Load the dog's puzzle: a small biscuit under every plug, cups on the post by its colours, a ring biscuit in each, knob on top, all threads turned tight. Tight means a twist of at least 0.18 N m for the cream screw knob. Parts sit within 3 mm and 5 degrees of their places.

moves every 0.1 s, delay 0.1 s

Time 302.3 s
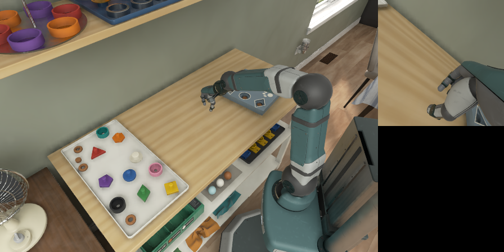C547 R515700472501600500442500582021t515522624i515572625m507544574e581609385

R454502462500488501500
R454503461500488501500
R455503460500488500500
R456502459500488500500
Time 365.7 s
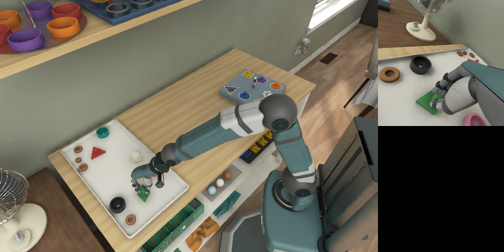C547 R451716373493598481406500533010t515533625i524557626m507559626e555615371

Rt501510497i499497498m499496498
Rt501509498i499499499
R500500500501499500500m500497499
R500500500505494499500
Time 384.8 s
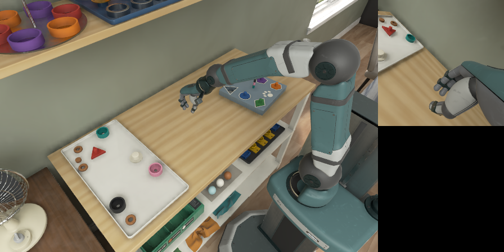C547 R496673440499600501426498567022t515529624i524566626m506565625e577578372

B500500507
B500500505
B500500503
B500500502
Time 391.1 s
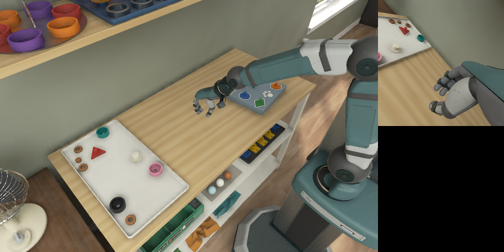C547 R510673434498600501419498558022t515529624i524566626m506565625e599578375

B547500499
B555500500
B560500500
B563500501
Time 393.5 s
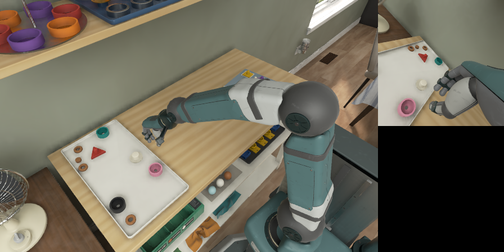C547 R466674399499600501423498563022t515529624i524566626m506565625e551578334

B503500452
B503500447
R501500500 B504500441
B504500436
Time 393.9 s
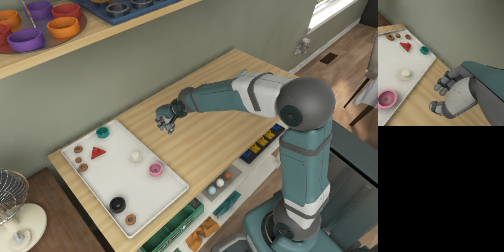C547 R477674414499600501433498574022t515529624i524566626m506565625e551578337

B505500430
B505500426
B505500423
B505500421
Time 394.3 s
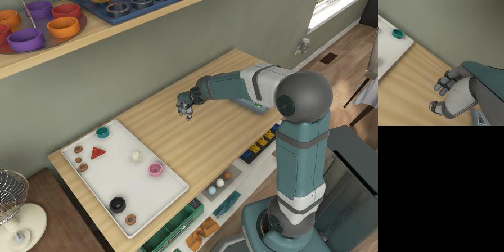C547 R496674433499600502450498587022t515529624i524566626m506565625e552578342

B505500418
B505500416
R501500501 B506500415
B506500415
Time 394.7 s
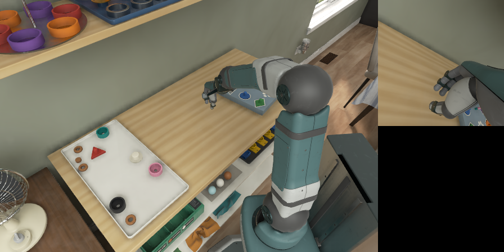C547 R522674450500600502473498596022t515529624i524566626m506565625e554578347

R500500500 B506500415
B505500416
B505500418
B505500421
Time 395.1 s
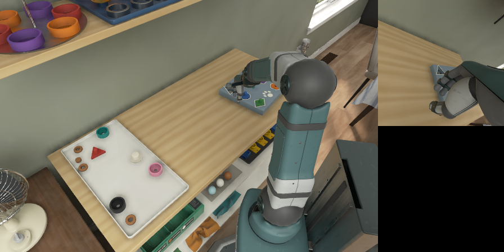C547 R552674459500600502498498600022t515529624i524566626m506565625e557578352

B505500425
B505500429
B505500434
R500500500 B504500439
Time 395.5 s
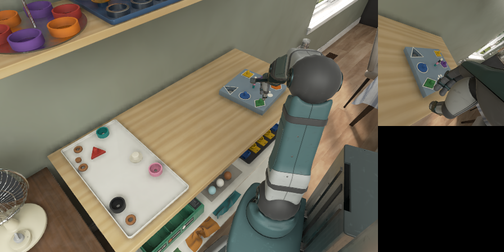C547 R579674461500600502520498598022t515529624i524566626m506565625e561578356

B504500444
B504500450
B503500457
R499500500 B502500464
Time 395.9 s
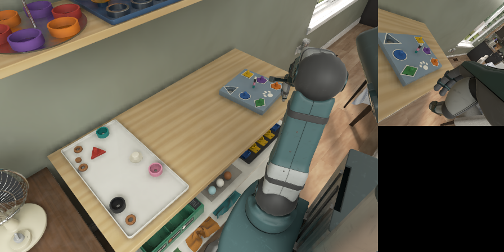C547 R599674459501600502536498593022t515529624i524566626m506565625e565578358

B502500471
B502500479
B501500487
R499500500 B500500494
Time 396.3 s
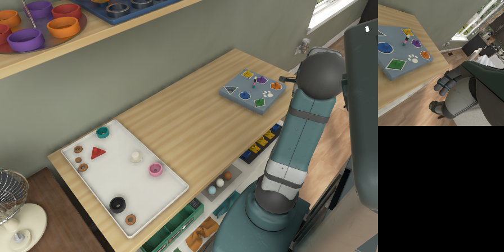C547 R609674457501600502543498590022t515529624i524566626m506565625e567578359

hold
hold
hold
Rt501499501i500501500 B500500500
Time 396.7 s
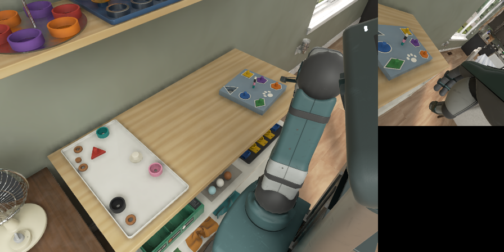C547 R609674456501600502543498590022t515529624i524566626m506565625e567578359

Rt500492502i499509502m499494496
Rt500479502i497523502m499482481
Rt500467500i494532500m499480465
Rt500467497i495531496m499485458
Rt500477497m500494472
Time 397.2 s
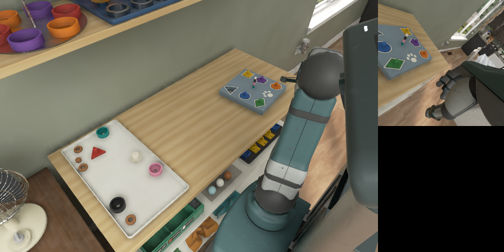C547 R610674456501600502544498590042t515511626i522587628m505549607e567578359

Ri498508497m501499484
Ri497504498m501500493
hold
R496500503500499500500t501508501i498491500
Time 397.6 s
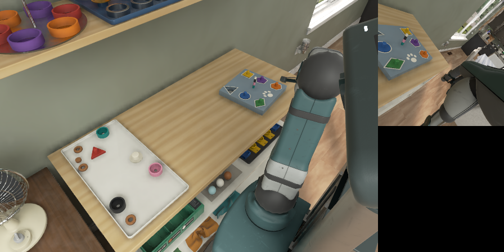C547 R610674456501600502544498590069t515488623i517602625m506543576e567578359

R488501510500497500500t501516501i499489500
R477503518500494500500t500515501
R466505527500491500500t500512500i500490499
R457506533500489500500t500513500i500488500
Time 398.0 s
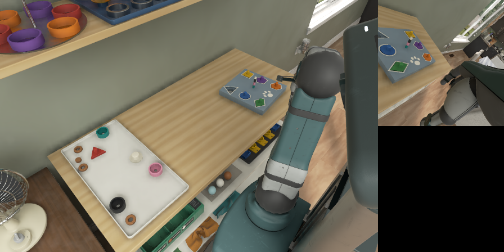C547 R605674460501600502539498592051t516501624i515591625m506543574e567579361

R450506535500488500500t500504500i500497500
R447506535500488500500t500508500i500494500m500500498
R445506534500488500500t500504500i500496500m500501500
R444506533500488500500
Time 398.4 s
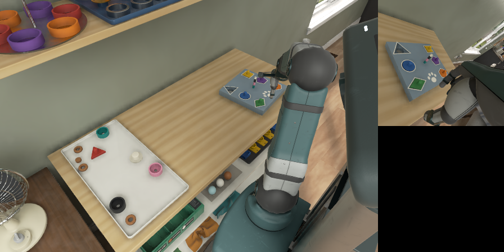C547 R585677474500600501523499597038t515510624i515583625m506543574e565581370

R442506530500489501500t500498500i500499500m500500501
R440506526501489501500t500503500i500496500m500499500
R439506522501489500500t500501500i500499500
R437506519500488500500t500503500i500497500
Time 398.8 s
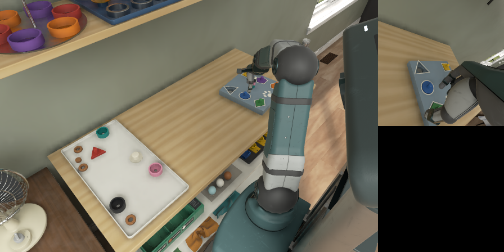C547 R562679487500600501506499600033t515513624i515579625m506544574e560586380

R436506514500489500500t500501500i500501500
R436505509501489501500
R435505505501489501500
R435506502500489500500
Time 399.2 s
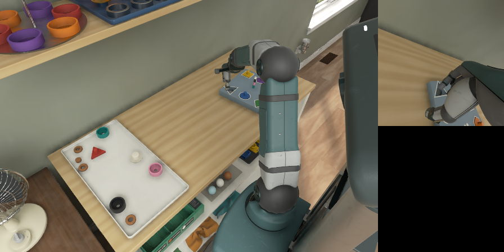C547 R536682493500600501489499599030t515515624i515577625m506543574e552590386

R435506500500489500500
R436505497500489500500
R436505493500489501500
R436505490500490501500
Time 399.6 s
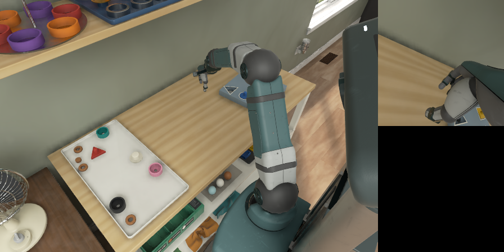C547 R509684493500600500472500596030t515515624i515578625m506543574e542594390

R437506487500490501500
R438505485500489500500
R438505482500489500500
R439505480501490501500
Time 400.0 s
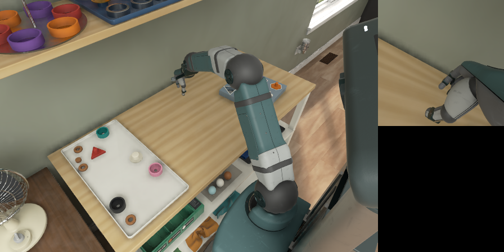C547 R483687488500600500457500590030t515515624i515578625m506543574e532598391

R441506477500490501500
R441505474500490500500
R442505472500490500500
R444505470500490500500
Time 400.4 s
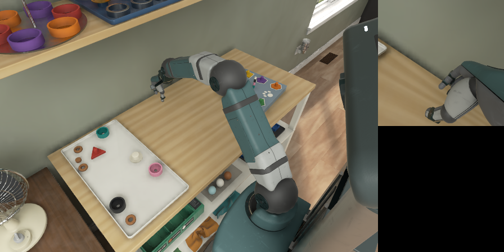C547 R457689479500600500444500583030t515515624i515578625m506543574e522602390

R445505468500490501500
R446505466500490501500
R447505463500490500500
R449506461500490500500
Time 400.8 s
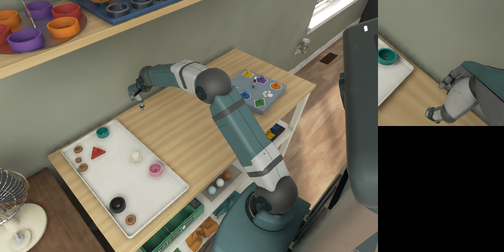C547 R434691466500600500432500573030t515515624i515578625m506543574e512606387

R451505460500490501500
R453505458500491501500
R455504455500491500500
R456505454500490500500
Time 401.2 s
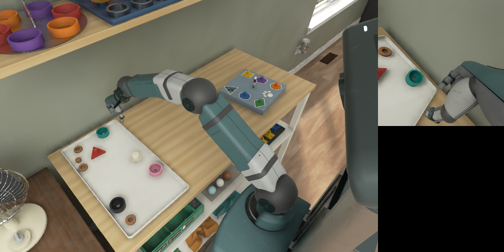C547 R413694449500600500422500563030t515515624i515578625m506543574e503611382

R457506454500490500500
R457509453500491500500
R456512454500491501500
R457516459500492501500
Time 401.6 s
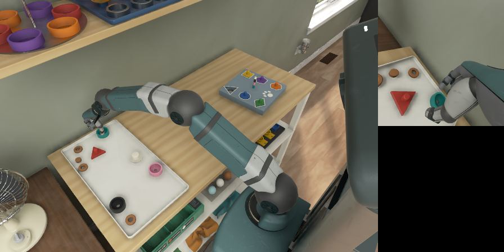C547 R395697430500600500414500550030t515515624i515578625m506543574e494617376

R460522465500493500500
R467525473500495500500
R476523484500497501500
R485517492500498501500
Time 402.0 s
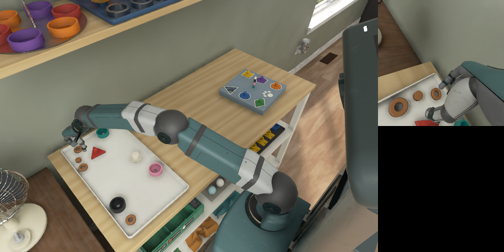C547 R378705415501600500409501541030t515515624i515578625m506543574e484631371

R494508497
hold
hold
R500500500
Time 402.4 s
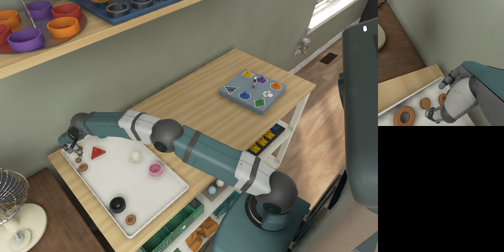C547 R375710413500600500408500539030t515515624i515578625m506543574e482637371

R499503501t500505500i500495500
R500510501
R500517501t500505500
R500520501t500504500i500495500
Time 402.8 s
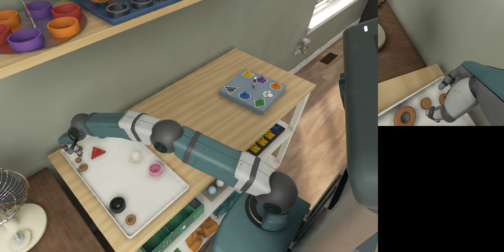C547 R374712413500600500408500540025t515518624i515575625m506543574e481638371

R500520500t500504500
R500514500t500504500i500495500
R500509500t500504500i500495500m500501501
Rt500505500i500495500
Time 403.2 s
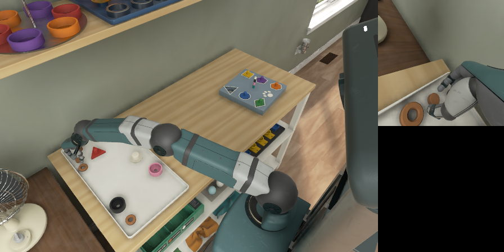C547 R374719413500600500408500540019t516523625i516570625m506543574e480643371

Rt500505500i500495500
Rt500505500i500495500
Rt500505500i500495500
Rt500501500i500499500
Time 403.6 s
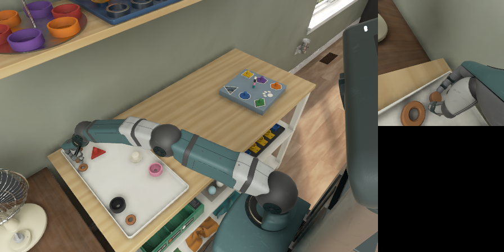C547 R374720413500600500408500540011t516528625i516565626m506544575e480643372

Rt500505498i500495498m500500498
Rt500506498i501494498m500500497
Rt500508498i501492498
R502496501m500500497
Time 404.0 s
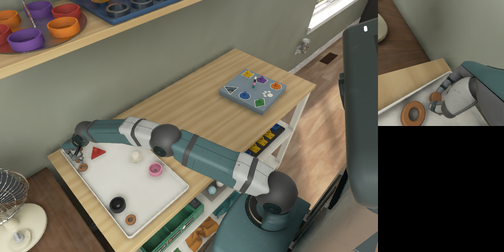C547 R374720413500600500408500540010t516529624i516563625m506544573e480643371

R505486503500501500500m500500497
R512477508500502500500m500500497
R525474516500504500500
R537476523500505500500m500500497
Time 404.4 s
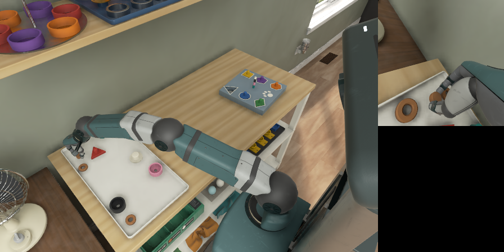C547 R378714415500600500409500541010t515529624i516563625m506544569e482637372

R543482527500506500500
R545489530500507499500
R546494531500508499500m500500497
R547497531500508499500
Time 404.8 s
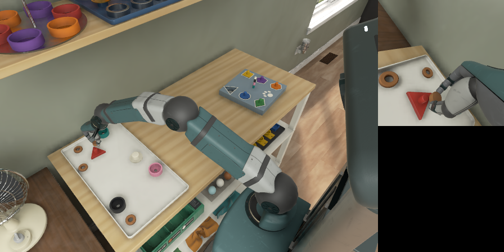C547 R396707427500600500413499550010t515529624i516563625m506544567e492619375

R548498530500508499500
R548499531500508499500
R547500531500509500500
R547500531500509500500
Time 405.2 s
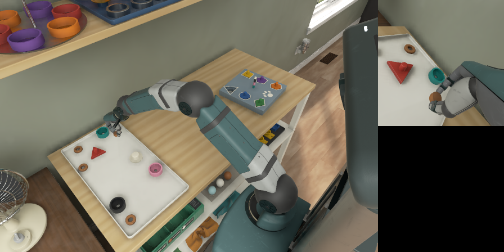C547 R416706440500600500420500560010t515529624i516563625m507544565e502610379

R548499531500509499500
R548500531500509499500
R547500531500509500500
R547500531500509500500
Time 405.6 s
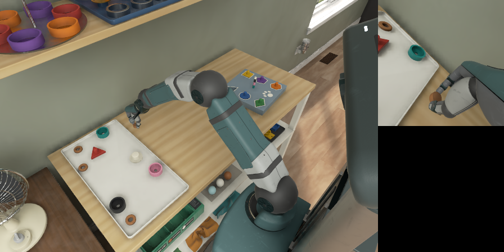C547 R436706453499600500429500571010t515529624i516563625m507544565e511605383

R548500531500509499500
R548499532500510499500
R549499532500510500500
R548500531500510500500
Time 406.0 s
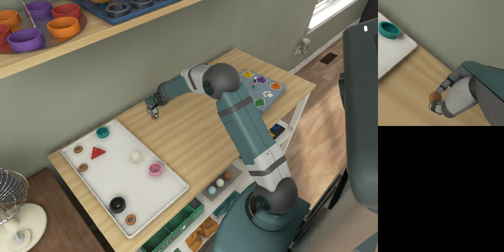C547 R456706466500600500440500580010t515529624i516563625m507544565e519602387

R548500530500510500500
R548500531500510499500
R549499531500509499500
R549499531500509500500
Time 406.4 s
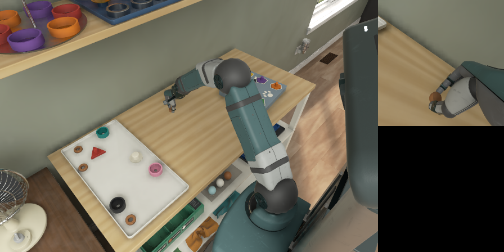C547 R476706479500600500453500588010t515529624i516563625m507544565e527601392

R549500530500510500500
R548500530500510500500
R548500531500509500500
R549500531500509500500
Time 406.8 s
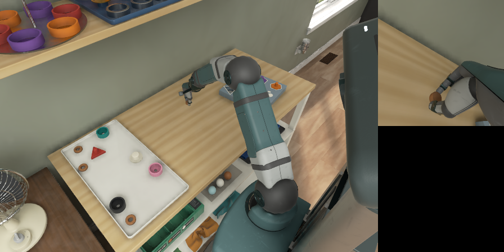C547 R496706492500600500466500594010t515529624i516563625m507544565e534603397

R549499530500509500500
R549499530501509500500
R549499530501508500500
R548500530500508500500
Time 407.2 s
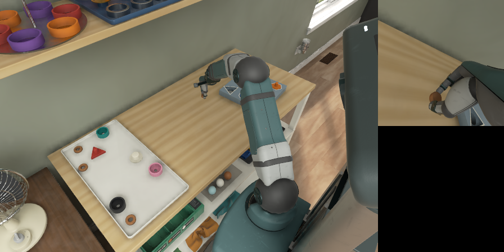C547 R517706505500600500479500598010t515529624i516563625m507544565e542607403

R548500530500508500500
R548501530501508500500
R547501529501508500500
R545503527500507500500
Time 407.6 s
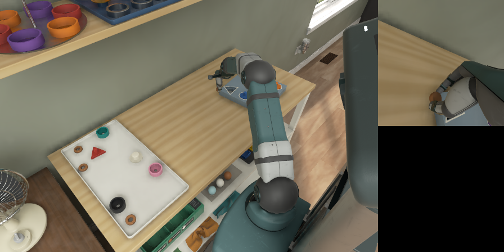C547 R537706518500600500491500600010t515529624i516563625m507544565e550613409

R542506525500506500500
R533511520500505500500
R518516511
R506516503
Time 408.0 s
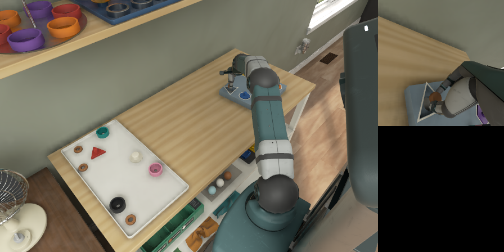C547 R552710527499600499500501600010t515529624i516563625m507544565e556624416

R501509500
R500503499
R500500499501500500500
hold
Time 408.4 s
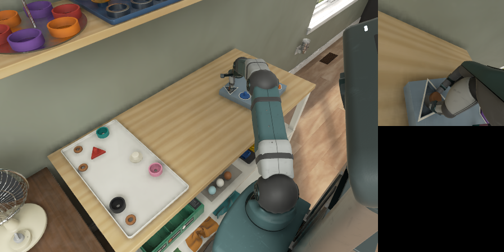C547 R553713527500600500500500600010t515529624i516563625m507544565e557627417

hold
R499500500t501504499i500496499
Rt500501500i500499500
R499500499t500498500i500502500
